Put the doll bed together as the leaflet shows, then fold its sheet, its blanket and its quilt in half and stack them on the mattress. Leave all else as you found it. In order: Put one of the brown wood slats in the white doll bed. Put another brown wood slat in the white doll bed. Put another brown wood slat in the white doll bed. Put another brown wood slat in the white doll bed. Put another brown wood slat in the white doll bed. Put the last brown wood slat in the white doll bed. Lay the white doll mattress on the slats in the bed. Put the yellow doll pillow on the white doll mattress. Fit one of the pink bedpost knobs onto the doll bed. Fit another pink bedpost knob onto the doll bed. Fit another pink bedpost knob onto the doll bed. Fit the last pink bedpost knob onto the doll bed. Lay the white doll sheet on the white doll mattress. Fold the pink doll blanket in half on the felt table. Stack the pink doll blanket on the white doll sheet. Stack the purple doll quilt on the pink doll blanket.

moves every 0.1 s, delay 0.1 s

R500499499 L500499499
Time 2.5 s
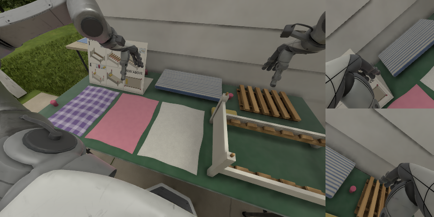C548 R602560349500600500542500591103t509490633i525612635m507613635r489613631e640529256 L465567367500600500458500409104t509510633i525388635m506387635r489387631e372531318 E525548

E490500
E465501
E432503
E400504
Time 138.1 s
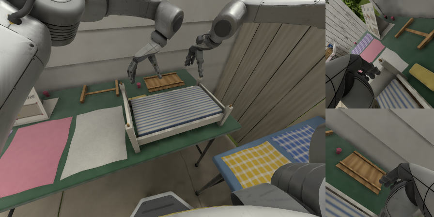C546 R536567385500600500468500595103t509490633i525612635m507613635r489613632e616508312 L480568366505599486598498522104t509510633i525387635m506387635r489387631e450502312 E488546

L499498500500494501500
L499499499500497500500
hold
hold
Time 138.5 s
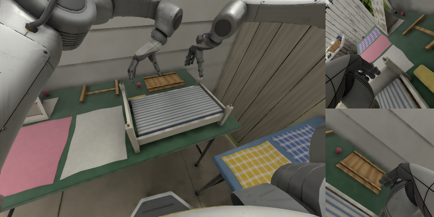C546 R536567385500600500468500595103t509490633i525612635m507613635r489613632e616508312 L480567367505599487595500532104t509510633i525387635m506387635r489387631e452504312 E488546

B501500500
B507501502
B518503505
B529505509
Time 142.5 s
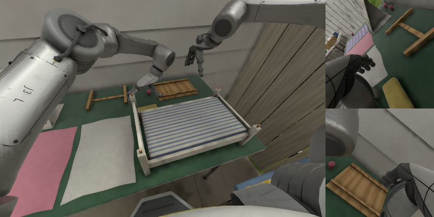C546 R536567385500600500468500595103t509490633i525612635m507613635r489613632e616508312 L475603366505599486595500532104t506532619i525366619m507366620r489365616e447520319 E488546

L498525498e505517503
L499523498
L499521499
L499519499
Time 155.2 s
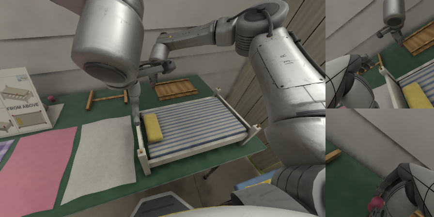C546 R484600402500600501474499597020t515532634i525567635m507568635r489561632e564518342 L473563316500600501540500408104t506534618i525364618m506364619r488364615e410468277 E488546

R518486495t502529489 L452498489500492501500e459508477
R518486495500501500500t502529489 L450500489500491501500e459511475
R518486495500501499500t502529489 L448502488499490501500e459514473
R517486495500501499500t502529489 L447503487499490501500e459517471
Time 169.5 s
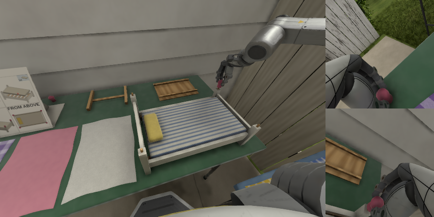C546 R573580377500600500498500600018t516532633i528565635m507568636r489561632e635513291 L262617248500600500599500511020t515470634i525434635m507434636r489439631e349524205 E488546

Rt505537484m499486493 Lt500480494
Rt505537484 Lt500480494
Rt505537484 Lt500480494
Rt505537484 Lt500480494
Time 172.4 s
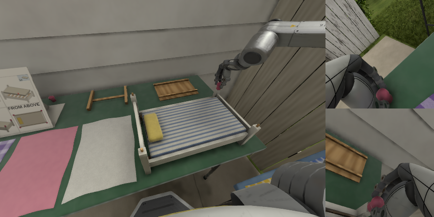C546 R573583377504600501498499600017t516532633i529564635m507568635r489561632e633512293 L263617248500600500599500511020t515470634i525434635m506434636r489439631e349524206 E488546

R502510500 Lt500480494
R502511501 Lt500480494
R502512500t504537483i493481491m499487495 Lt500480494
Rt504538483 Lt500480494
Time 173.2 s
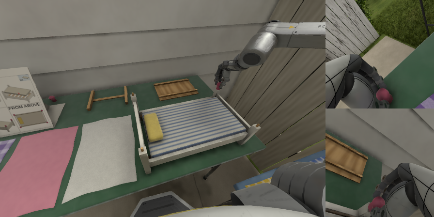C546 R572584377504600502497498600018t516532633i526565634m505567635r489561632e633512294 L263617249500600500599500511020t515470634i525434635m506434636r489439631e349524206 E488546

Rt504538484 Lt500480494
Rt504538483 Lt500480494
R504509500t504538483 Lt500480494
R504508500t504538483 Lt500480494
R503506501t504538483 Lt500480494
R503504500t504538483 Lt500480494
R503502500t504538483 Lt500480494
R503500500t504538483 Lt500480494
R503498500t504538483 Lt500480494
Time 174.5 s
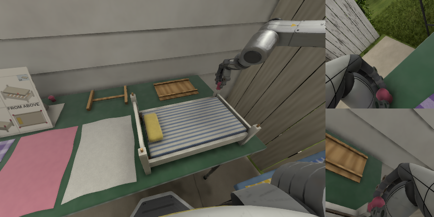C546 R572583377504600501498499600018t516532633i525566635m505568636r489561632e634512293 L263617248500600500599500511020t515470634i525434635m506434635r489439631e349524205 E488546

Rt504536484 Lt499480494
Rt504536484 Lt499480494
Rt504536484 Lt499480494
Rt504536484 Lt499480494
R502500500t504536484 Lt499480494
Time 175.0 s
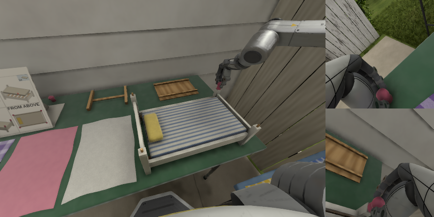C546 R572583377504600501498499600018t516532633i524566635m505568636r489561632e634512293 L263617248500600500599500511020t515470634i525434635m506434635r489439631e349524205 E488546

R502501500t504536484 Lt499480494
R502502500t504536484 Lt499480494
R502503500t504536484 Lt499480494
Rt503536484m501486494 Lt499480494
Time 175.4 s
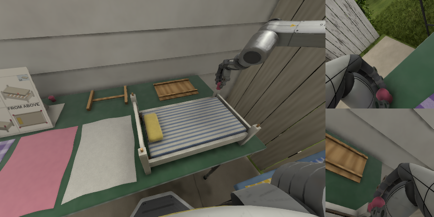C546 R572583377504600501498499600018t516532633i524566635m505568636r489561632e633512293 L263617248500600500599500511020t515470634i525434635m506434635r489439631e349524205 E488546

Rt503536484 Lt499480494
Rt503536484 Lt499480494
Rt503536484 Lt499480494
Rt503536484 Lt499480494
Rt502526491i499484494m501490496 Lt499480494
Rt500508498i500495499m500497499 Lt499480494
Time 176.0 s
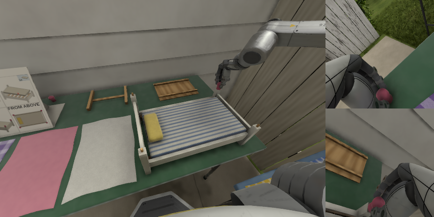C546 R572583377504600501498499600018t516532633i524566635m505568636r489561632e633512293 L263617248500600500599500511020t515470634i525434635m506434635r489439631e349524205 E488546

Rt500499500i499500500m499500500 Lt499480494
Ri499501500m500501500r500501500 Lt499480494
Ri499502500r500502500 Lt499480494
Rt500501500m500501500r500502500 Lt499480494
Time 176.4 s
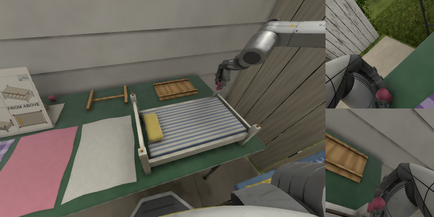C546 R572584377504600501498499600023t515529634i524568636m505569636r489562632e633512293 L263617248500600500599500511020t515470634i525434635m506434635r489439631e349524205 E488546

Rt500499500i499503500m500504500r500504500 Lt499480494
Rt499496500i500508500m500507500r500509500 Lt499480494
Rt499492500i500511500m501509500r500513500 Lt499480494
Rt498491500i501511500m501510500r500516500 Lt499480494
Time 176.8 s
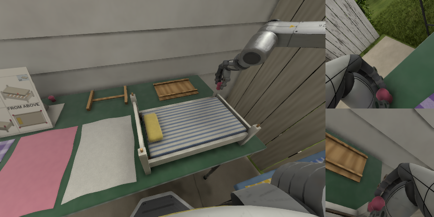C546 R572584377504600501498499600032t515526634i524574636m505575636r489569632e633512293 L262617248500600500599500511020t515470634i525434635m506434635r489439631e349524205 E488546

Rt498491500i501510500m501510500r500515500 Lt499480494
Rt499492500i501509500m501509500r500512499 Lt499480494
Lt499480494
Lt499480494
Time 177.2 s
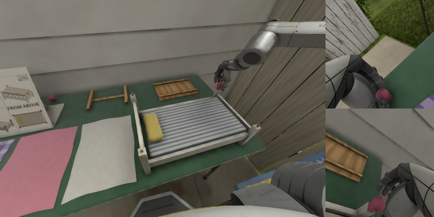C546 R572584377504600501498499600056t513515634i525587636m506587636r489588631e633512293 L262617248500600500599500511020t515470634i525434635m506434635r489439631e349524205 E488546

Lt499480494
Lt498480494
Lt498480494
Lt498480494
Lt498480494
Lt498480494
Lt498480494
L501498499t498480494
R501497499 L501494499t498480494
R501494499 L501488499t498480494
R501491499 L501483499t498480494e502499493
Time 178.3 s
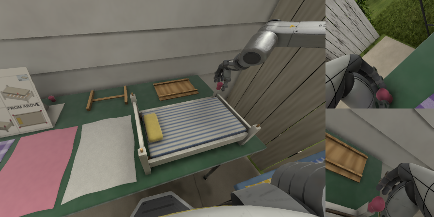C546 R572584377504600501498499600059t512513634i525589636m507589636r489589631e633512293 L262616248500600500599500511020t515470634i525434635m506434635r489439631e349524204 E488546

R501489499 L502480500t498480494e503496493
R501488500 L505478501500501500500t498480494e503496491
R501488500 L509477504500502499500t498478493i497514495m500509496
R501487499 L518476509500504499500t499475492i497516494m500510496
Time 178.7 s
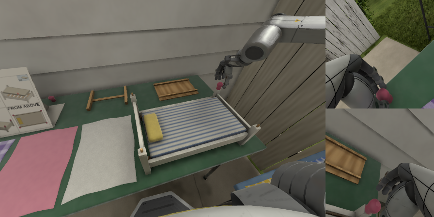C546 R572579377504600501498499600059t512513634i525589636m507589636r489589631e633511292 L263608248500600500599500511020t515470634i525434635m506434635r489439631e351523200 E488546

R501487499 L527475513500505500500t499472490i498517493m500511495
R501487499 L535473517500507500500t499471489i498518493
R501488499 L540474520500508500500t499471489
R500489498 L542475521500508500500t499471490
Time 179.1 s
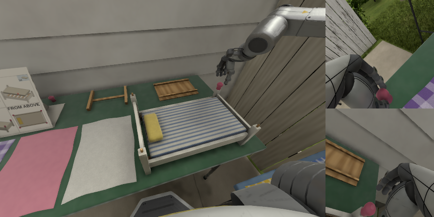C546 R572574377504600501498499600059t512513634i525589636m507589636r489589631e634511291 L274598254500600500600500503020t515470634i525434635m507434635r489439631e354523190 E488546

R498490497500499500500 L543475522500509499500t499472490
R496492496 L543475522500509498500t499471490
R495494495 L544477522500508499500t499471489e503501494
R494495495500499501500 L545480522500508499500t499471489e501504496
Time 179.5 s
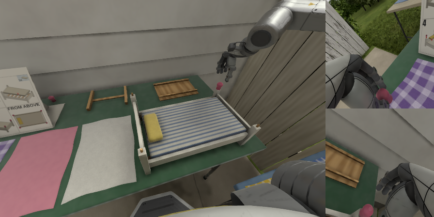C546 R571570376504600501497499600059t512513634i525589636m507589636r489589631e633510291 L291587263499600500600501490020t515470634i525434635m507434635r489439631e357522184 E488546

R493495495 L546483523500509499500t499471489
R493495494500499500500 L547485523500508499500t499471490
R494495494500499500500 L548487523500508498500t499472490
R494495495500499501500 L548488523500508498500t499472490
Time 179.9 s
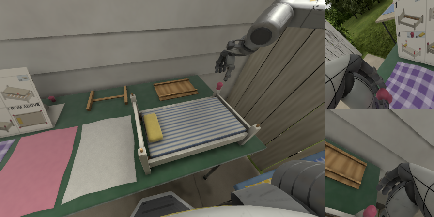C546 R568568374503600501496499600059t512513634i525589636m507589636r489589631e633509291 L308580272499600501598501480020t515469634i525434635m507434635r489439631e358522182 E488546

R494495495500499501500 L548488523500508499500t499471489e494500512
R493495494 L549488522500508499500t499471489e493500514
R493495494499499500500 L549489522499508499500t499471490e492496519
R493495495499498501500 L548489523499508499500t499472490e490496524
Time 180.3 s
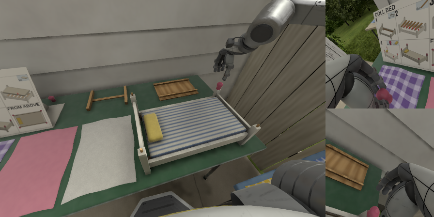C546 R565566372502600501494499600059t512513634i525589636m507589636r489589631e633509291 L331573283499600501594501467020t515469634i525434635m507434635r489439631e356521186 E488546

R494495495 L548489523500508499500t499472490
R494495494 L548488523500508499500t499471489
R493495494500499500500 L548488522500508499500t499471489
R493495494 L548488522500508499500t499472490
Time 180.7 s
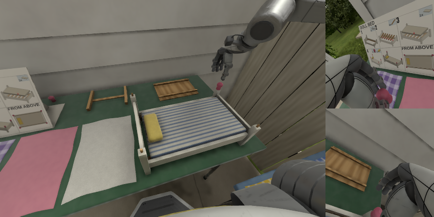C546 R562564370502600500493500600059t512513634i525589636m507589636r489589631e632508291 L349569292499600501591501458020t515470634i525434635m507434635r489439631e352519197 E488546

R494495494500499501500 L548488522500508499500t498472490
R494494494500499501500 L548488522500508499500t498472490
R493494495500499501500 L547488522500508499500t498471489
R493495495500499501500 L547488522500508499500t498471489
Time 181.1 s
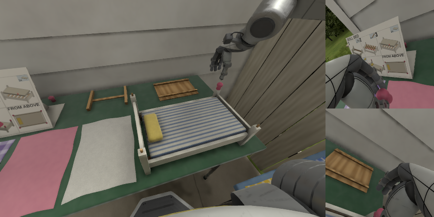C546 R558562367501600500491500600059t512513634i525589636m507589636r489589631e632507291 L373564303499600501584501446020t515470634i525434635m507434635r489439631e350514214 E488546

R493495494500498500500 L547490521499507499500t498472490
R493495494500498500500 L546492521500507499500t498472490e511481549
R493496494500498501500 L546494521500507499500t498472489
R493496493500498501500e497495501 L546494520500506500500t498472489
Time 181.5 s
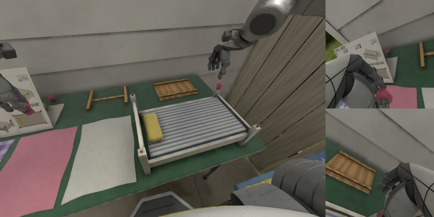C546 R555560365501600500489500599059t512513634i525589636m507589636r489589631e631506292 L393560313500600500577500437020t515470634i525434635m507434635r489439631e352508235 E488546

R492496494500498500500 L546496519500506500500t498472490
R492497494500497500500 L545497519501506499500t498472490
R492497494500497500500 L544497520501506499500t498472490
R492496494500497500500 L545497520500506500500t498472490e526489544
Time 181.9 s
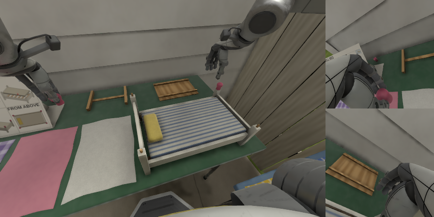C546 R551559363500600500485500599059t512513634i525589636m507589636r489589631e630505292 L413558322500600500571500430020t515470634i525434635m507434635r489439631e359501256 E488546

R492496494500497500500 L545497520500506500500t498472490e530489542
R492497494500498500500 L545497519501506499500t498472490e530491538
R492497493500498500500 L544497518501505499500t498472490
R491496493500497500500 L542497518501505500500t498472490
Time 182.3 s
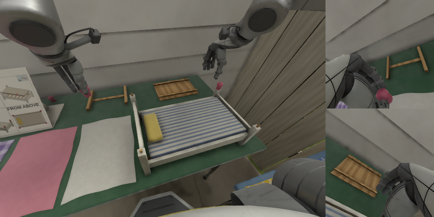C546 R548558361500600500481500598059t512513634i525589636m507589636r489589631e629504293 L433557332500600500565500424020t515470634i525434635m507434635r489439631e372496274 E488546

R491496494500497500500 L540498517501505500500t498472490
R492496494500498500500 L535499514500504499500t498472490
R491496493500498500500 L530500510500503499500t498472490
R491496493500497500500 L525501507501503499500t498472490
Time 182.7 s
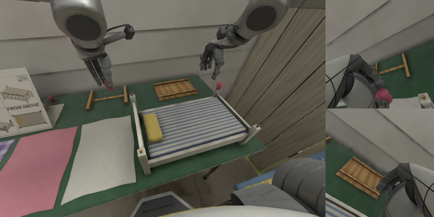C546 R545557359501600500478500598059t512513634i525589636m507589636r489589631e628503294 L449556339499600500560500420020t515470634i525434635m507434635r489439631e386495288 E488546

R491497494500497500500 L522502506t497472490
R492497494500498500500 L520503506501502500500t497472490
R493497495500498500500 L518502505t497472490
R495497496 L513501503t497472490
